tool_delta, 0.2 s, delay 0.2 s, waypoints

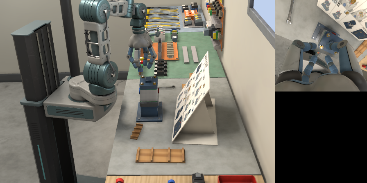R -12 680 1657, 5 100 -6, -35 -4 -94, 45, tips 0 -33 157, 32 0 157, 0 32 157, -32 0 157. Base. Camera 1713, -2 44 90, 100 5 0

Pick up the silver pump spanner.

R500443509501498440499t500500500i500500500m500501500r500500500 B500500501
